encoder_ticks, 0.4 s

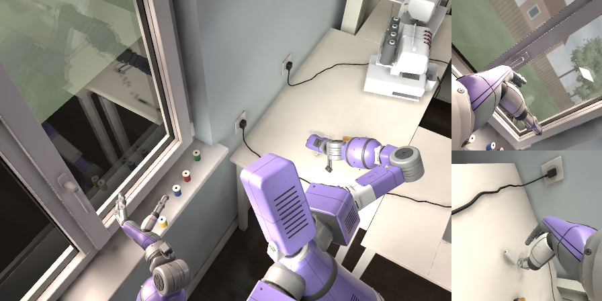R joints 99 129 -99 123 27 -26 31, 271 -602 79, 1 -56 -83, 100 1 0, 22, tips 15 21 124, 15 72 125, 6 43 74, -10 40 66. L joints 117 43 -7 119 65 -90 120, 470 178 622, 47 -88 2, -88 -47 4, 96, tips 15 12 123, 21 -106 124, 4 -106 125, -13 -107 122. Torso joints 321. Camera -36 487 1557, 35 -47 -81, -84 -54 -4
3175,3511,919,3453,2354,1753,2397,22,15,21,124,15,72,125,6,43,74,-10,40,66,3378,2540,1964,3405,2782,1027,3411,96,15,12,123,21,-106,124,4,-106,125,-13,-107,122,321

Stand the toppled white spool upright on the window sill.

3228,3475,842,3393,2299,1776,2416,17,15,25,124,15,69,125,5,43,74,-10,41,66,3378,2539,1964,3405,2782,1027,3411,96,15,12,123,21,-106,124,4,-106,125,-13,-107,122,321
